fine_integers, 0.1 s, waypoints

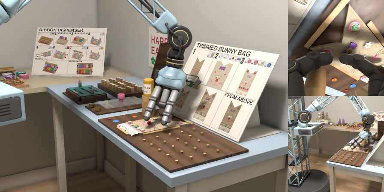R 696 -103 23, -13 9 -99, -88 -48 8, 12, tips 0 -19 158, 30 124 158, 0 17 160, -30 123 158. Base. Camera -202 -1001 426, 64 72 -26, 75 -66 0
69561,-10285,2301,-26814,16041,2483,1199,0,-1862,15760,3034,12373,15778,0,1666,16034,-3034,12328,15795,0,0,0

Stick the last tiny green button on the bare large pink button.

69569,-10279,1786,-26832,16041,2498,1230,0,-1939,15770,3034,12446,15702,0,1638,16025,-3034,12365,15754,-65,-2,1
